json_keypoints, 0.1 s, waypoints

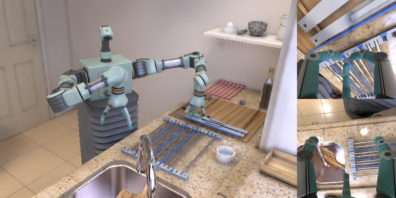R 428 -107 439, -1 0 -100, 22 97 0, 142, tips 0 -82 147, 71 41 147, -71 41 147. L 408 391 322, -9 -5 -100, 91 41 -10, 23, tips 0 20 133, 17 -9 132, -17 -10 133. Base. Camera 1557 -613 1128, -78 47 -42, 50 86 2
{"right": {"points": [428.7, -107.2, 559.0, 410.0, -186.0, 439.0, 446.0, -27.9, 439.0], "thumb": [0.0, -81.8, 146.7], "index": [70.7, 40.8, 146.7], "middle": [-70.7, 40.8, 146.7]}, "left": {"points": [418.0, 396.3, 441.3, 427.1, 399.6, 319.8, 388.1, 382.0, 324.0], "thumb": [0.0, 19.8, 132.6], "index": [17.0, -9.5, 132.2], "middle": [-16.6, -9.8, 132.5]}, "base": [0.0, 0.0, 0.000]}

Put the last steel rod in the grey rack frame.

{"right": {"points": [428.8, -107.2, 559.0, 410.1, -186.2, 439.0, 446.1, -28.1, 438.9], "index": [70.7, 40.8, 146.8]}, "left": {"points": [351.1, 444.0, 440.8, 362.5, 448.3, 319.5, 323.1, 430.9, 322.8], "thumb": [0.0, 18.8, 132.1], "index": [17.5, -9.7, 132.7], "middle": [-17.1, -10.0, 132.9]}, "base": [0.1, 0.1, 0.000]}
